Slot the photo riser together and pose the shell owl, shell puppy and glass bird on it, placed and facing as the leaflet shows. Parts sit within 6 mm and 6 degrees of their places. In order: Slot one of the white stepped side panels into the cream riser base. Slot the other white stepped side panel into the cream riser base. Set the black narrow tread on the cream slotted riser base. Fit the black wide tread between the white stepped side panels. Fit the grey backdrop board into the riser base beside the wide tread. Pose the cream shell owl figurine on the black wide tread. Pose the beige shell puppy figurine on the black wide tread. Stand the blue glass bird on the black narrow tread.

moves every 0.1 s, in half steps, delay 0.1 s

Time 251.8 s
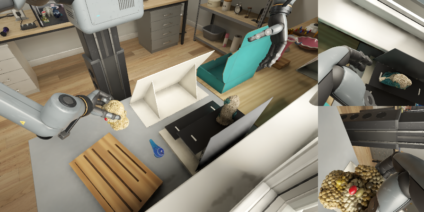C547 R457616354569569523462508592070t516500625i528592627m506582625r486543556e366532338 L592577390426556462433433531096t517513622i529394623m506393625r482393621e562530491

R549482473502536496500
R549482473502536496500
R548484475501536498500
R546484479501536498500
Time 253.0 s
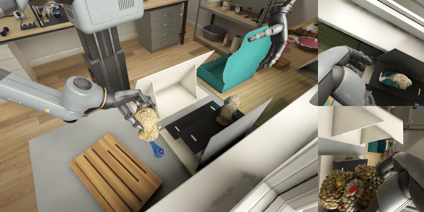C547 R490607337566566464546504589070t516500625i528592627m506582625r486543556e370537335 L592577390426556462433433531096t517513622i529394623m506393625r482393621e562530491

R549488497503536499500t501518501i501497500
R549488497503536499500
R548488499503536499500e568462464
R548490499502536501500e575466467
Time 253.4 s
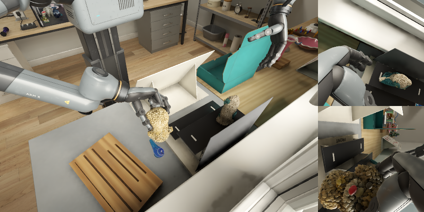C547 R500605336556566450566501575070t516500624i528591627m506582625r486543556e379534330 L592577390426556462433433531096t517513622i529394623m506393625r482393621e562530491

R548492501501536503500
R549490504502536501500i501498500m500488498
R548492506502536501500
R546494509502536501500
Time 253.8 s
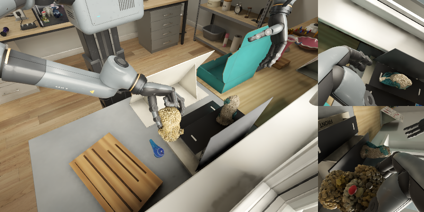C547 R511604336537568437586500551070t516500624i528591627m506582625r486543556e399530323 L592577390426556462433433531096t517513622i529394623m506393625r482393621e562530491

R547494512501536503500
R549494513501536503500
R551492514502536501500
R551494514502536501500e586522514
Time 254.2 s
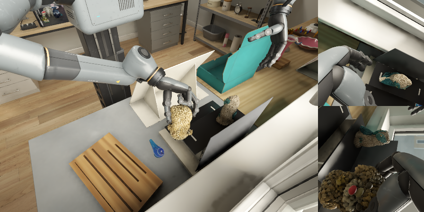C547 R519604337520570431596501529070t516500624i528591627m506582625r486543556e413533322 L592577390426556462433433531096t517513622i529394623m506393625r482393621e562530491

R549494513501536503500e588518519
R549496513501536503500e585524526
R549498513502536501500e580524531
R547498512502534501500
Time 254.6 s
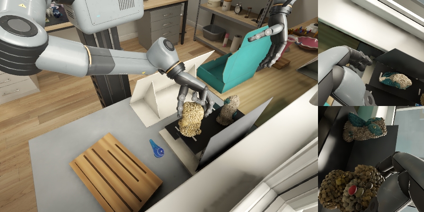C547 R531604340497571430600503499070t516500624i528591627m506582625r486543556e436539328 L592577390426556462433433531096t517513622i529394623m506393625r482393621e562530491

R544498510499532502500
R537502510499530502500
R533504510500526500500
R527510508500520500500
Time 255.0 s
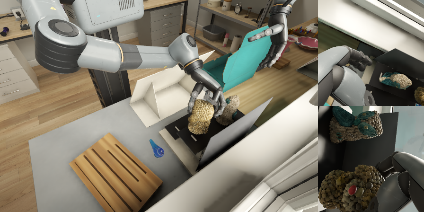C547 R539604342480571433597504476070t516500624i528591627m506582625r486543556e449544336 L592577390426556462433433531096t517513622i529394623m506393625r482393621e562530491

R519516506500514500500
R509522504
R502524501500502500500
R498514499
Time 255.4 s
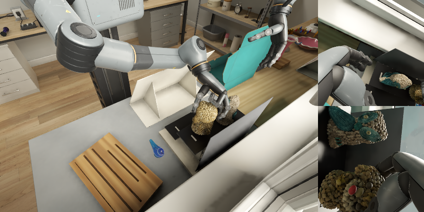C547 R542609343475571434595505469070t516500624i528591627m506582625r486543556e454547340 L592577390426556462433433531096t517513622i529394623m506393625r482393621e562530491

hold
hold
R499498502
hold
R497500497503498499500
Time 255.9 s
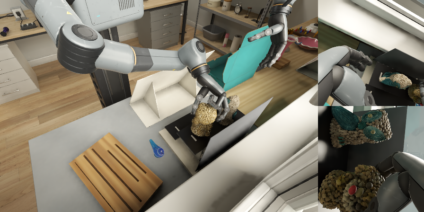C547 R541610343475571434595505469070t516500624i528591627m506582625r486543556e453548340 L592577390426556462433433531096t517513622i529394623m506393625r482393621e562530491

R493504490503496499500
R494506493i501498500
R498508499i501498500e500498500
R499508502i501498500e502496501
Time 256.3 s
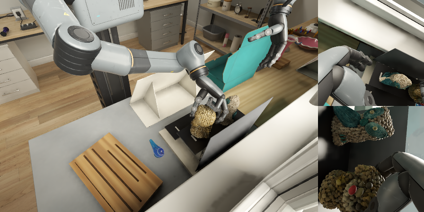C547 R541612341477572435596505471070t516500624i528591627m506582625r486543556e452548339 L592577390426556462433433531096t517513622i529394623m506393625r482393621e562530491

R501506503i501498500
R499504502i501498500
R500502500i501498500
Ri501498500
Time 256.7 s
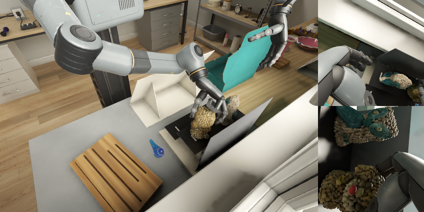C547 R541613341477572435596505471070t516500624i528591627m506582625r486543556e452548340 L592577390426556462433433531096t517513622i529394623m506393625r482393621e562530491

Ri501498500
Ri501498500
Ri501498500
R497498501t500514501i501499500m500491498
Rt500505501m500497500
Rt500499500i500501500m500501500
R500498500t500499500i500502500
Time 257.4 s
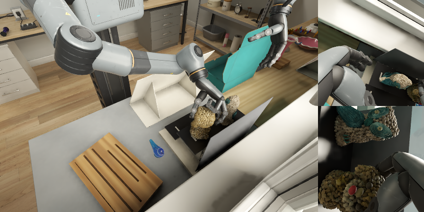C547 R541613341477572435596505471071t516499624i528591627m506582625r486543556e452548340 L592577390426556462433433531096t517513622i529394623m506393625r482393621e562530491

Rt500499500i500503499m500502499
Rt500499500i500503499m500502500
Rt500497500m500504500
Ri500505499
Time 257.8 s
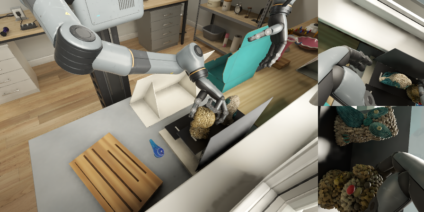C547 R541613341477572435596504471076t517496624i528591627m506584625r486543556e452548340 L592577390426556462433433531096t517513622i529394623m506393625r482393621e562530491

hold
Ri501505499
Ri500502499
Rt500502500i500499500
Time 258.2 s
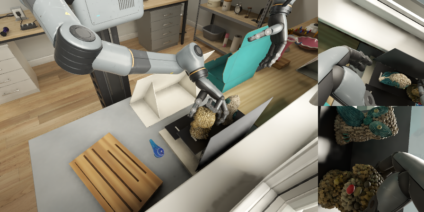C547 R541613341477572435596504471082t517493624i528596627m506587625r486543556e452548340 L592577390426556462433433531096t517513622i529394623m506393625r482393621e562530491

Ri500497500
Ri500496501
Ri500496501
Ri500496501
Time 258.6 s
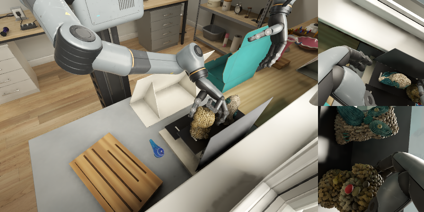C547 R541613341477572435596504471078t517495624i528592627m506587625r486543556e452548340 L592577390426556462433433531096t517513622i529394623m506393625r482393621e562530491

hold
Ri500498500
hold
R500500500t499502500
hold
Rt500504500
Rt500504500
hold
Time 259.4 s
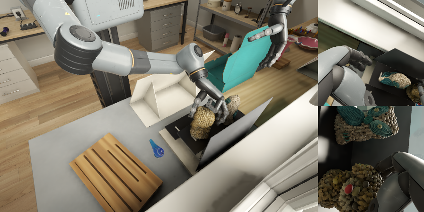C547 R541613341477572435596504471075t516496624i527589627m506587625r486543556e452548340 L592577390426556462433433531096t517513622i529394623m506393625r482393621e562530491

hold
Rt500501500
hold
hold
Rt501501501
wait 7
Rt500501500
hold
hold
hold
hold
hold
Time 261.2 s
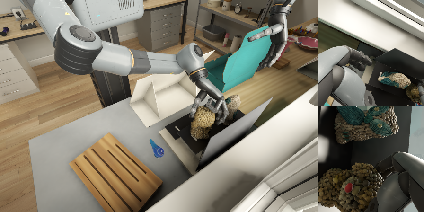C547 R541613341477572435596504471073t517499624i527589627m506587625r486543556e452548340 L592577390426556462433433531096t517513622i529394623m506393625r482393621e562530491

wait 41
Rt499501500
hold
hold
Rt500501500
hold
hold
hold
Rt501501500
hold
hold
hold
hold
hold
hold
hold
hold
hold
hold
hold
Rt500501501i501508497m500495500r500497510
Rt499500500
Rt500499500i501505498m500495500
Rt500498499i500498499m500494499r500500503
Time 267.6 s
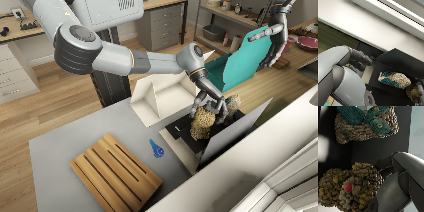C547 R541613341477572435596505471074t517498624i528595625m506583625r487540565e452548340 L592577390426556462433433531096t517513622i529394623m506393625r482393621e562530491

Rt500498500i500496500
Ri500496500m500500499
Ri500495500m500501500
hold
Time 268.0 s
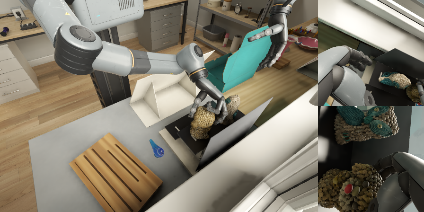C547 R541613341477572435596505471074t517495624i528591625m506581624r487540567e452548340 L592577390426556462433433531096t517513622i529394623m506393625r482393621e562530491

Ri500495500
Ri500495500
Ri500495500
Ri500495500
Rt500503501i500499500m500498500
Rt500513502i500495500m500494499r500500498
Rt501523502i499491500m500490498r500500497
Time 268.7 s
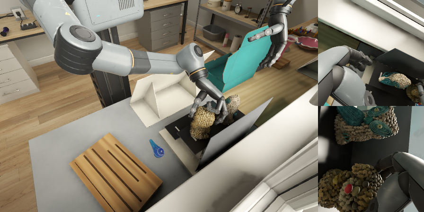C547 R541613341477572435596505471070t517495624i527584625m506581625r487540567e452548340 L592577390426556462433433531096t517513622i529394623m506393625r482393621e562530491

Rt501525501i499488499m500489497
Ri499487499m500488497r500500497
R500496500r500500497
R500492500t501520500r500500497
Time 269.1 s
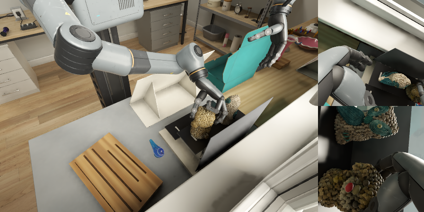C547 R541613341477572435596504471064t517501625i527584625m506580624r487540563e452548340 L592577390426556462433433531096t517513622i529394623m506393625r482393621e562530491

R500490500r500500497
R500490500
Ri499487499r500501497
hold
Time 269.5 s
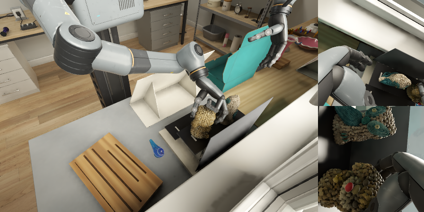C547 R541612341477572435596505471064t517502624i527584625m506580624r487540560e452547339 L592577390426556462433433531096t517513622i529394623m506393625r482393621e562530491

R499496502
Rr500501499
R502496496503500499500
R502492490504500500500
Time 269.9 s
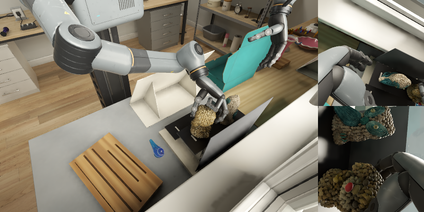C547 R541611341477572435596504471064t517501624i527584625m506580624r487542557e452547339 L592577390426556462433433531096t517513622i529394623m506393625r482393621e562530491

R500494489504500500500
R501502494
R500508500
R499508502
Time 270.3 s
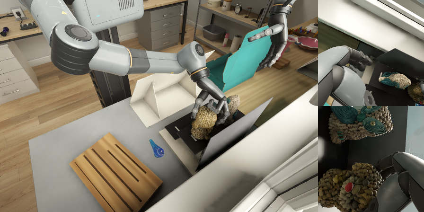C547 R541611339477574437596505471064t517501624i527584625m506580624r487542557e451547338 L592577390426556462433433531096t517513622i529394623m506393625r482393621e562530491

R499504502
R499502502
R498502499
R498500499
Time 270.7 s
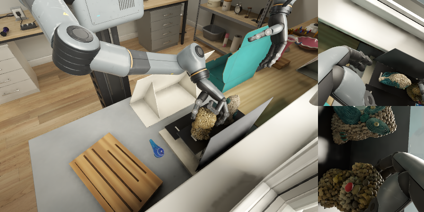C547 R541613340477574436596505471064t517501624i527583625m506580624r487542557e451548339 L592577390426556462433433531096t517513622i529394623m506393625r482393621e562530491

hold
hold
hold
R500500500t500510501i500494500m500494499
Rt500501500i500499500m500499500
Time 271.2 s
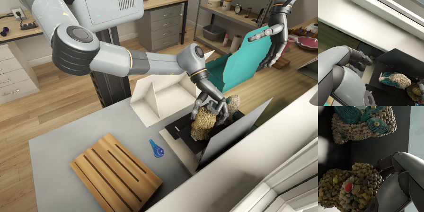C547 R541613340477574436596505471064t517501624i527583625m506580624r487542557e451548339 L592577390426556462433433531096t517513622i529394623m506393625r482393621e562530491

Rt500499500i500501500m500501500
Rt500499500i500502500m500502500
Rt500499501i500502500m500502500
Rt500499501i500503500m500503500
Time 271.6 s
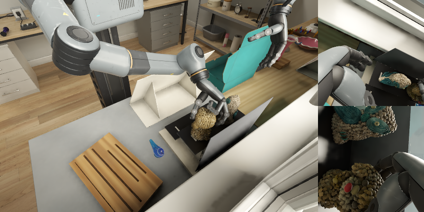C547 R541613340477574436596505471069t517498624i527585625m506582624r487542557e451548339 L592577390426556462433433531096t517513622i529394623m506393625r482393621e562530491

Rt500492499i501512500m500512500r500499504
Rt501490497i501512500m500519500r500499505
Rt501490497i501511500m500515500r500498506
Rt500497499r500499505
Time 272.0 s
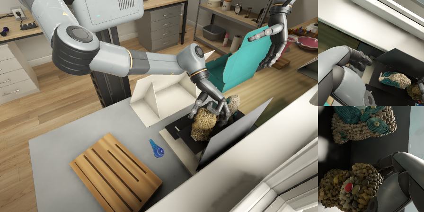C547 R541613339477574437596505471095t517488622i528599625m506599625r487540562e451548339 L592577390426556462433433531096t517513622i529394623m506393625r482393621e562530491

Rt500502501i500501500r500500504
Rt500505502
Rt500505502r500500502
Rt500504501r500500501
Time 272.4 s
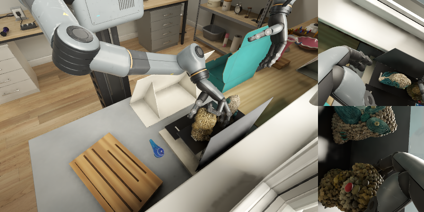C547 R541613339477574437596505471093t517490623i528600625m506601625r487540566e451548339 L592577390426556462433433531096t517513622i529394623m506393625r482393621e562530491

hold
hold
Rt500502501
hold
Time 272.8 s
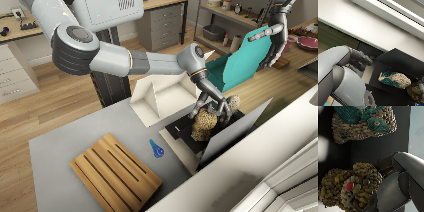C547 R541613340477574437596505471091t517492623i528600625m506601625r487540567e451548339 L592577390426556462433433531096t517513622i529394623m506393625r482393621e562530491

hold
hold
R499490502t499499500
R499478506
R502466510
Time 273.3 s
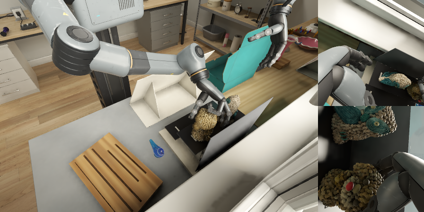C547 R541612340477574437596505471090t517494624i528600625m506601625r487540567e451548339 L592577390426556462433433531096t517513622i529394623m506393625r482393621e562530491

R503460512
R503458512e506478496
R503460512
R500468509
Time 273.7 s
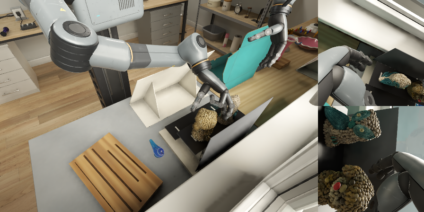C547 R542604342477574437596505471091t517493624i528600625m506601625r487540567e452544338 L592577390426556462433433531096t517513622i529394623m506393625r482393621e562530491

R501474507
hold
R499496502
hold
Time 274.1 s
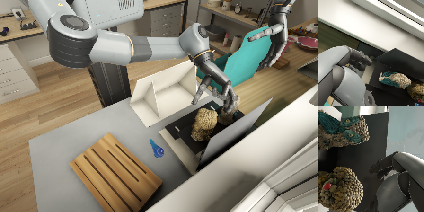C547 R542599344477574437596505471091t517493624i528600625m506601625r487540567e452542337 L592577390426556462433433531096t517513622i529394623m506393625r482393621e562530491

R500500500
R498498499t500502500i500498500m500497500
R490488493504498502500t500508500i499493500m500492500
R478476486508496501500t500512500i499490500m500488500
R462472477514492502500t500510499i499490499m500488500
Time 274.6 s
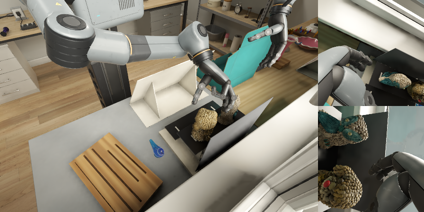C547 R541597343477575438596506472080t517498624i528595625m506595625r487540567e451541337 L593577390426556462433433531096t517513622i529394623m506393625r482393621e562530491

R448474469522490505500t500510499i499491499m500488500
R438474462525488507500t500504500i499491500m500495500e412474453
R431476459528486506500t500506500i499495500m500495500e401470457
R428492460527482508500i500499500m500499500e397476466
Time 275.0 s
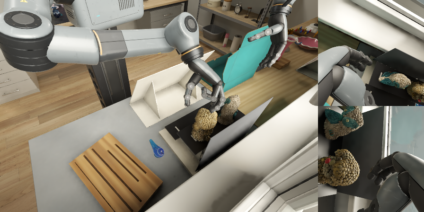C547 R529591336480583449598513482058t517509623i527583625m506583625r487540567e436537328 L592577390426556462433433531096t517513622i529394623m506393625r482393621e562530491

R429512462526480509500t500511499i500497499m500495499r500500498e409480478
R435540465525480513500t500500501i500499500m500499500r500500501e421488487
R441560470520480513500t500508500i500494500m500495500r500500499
R448578475518482514500t500497500i500500501m500501500r500500501
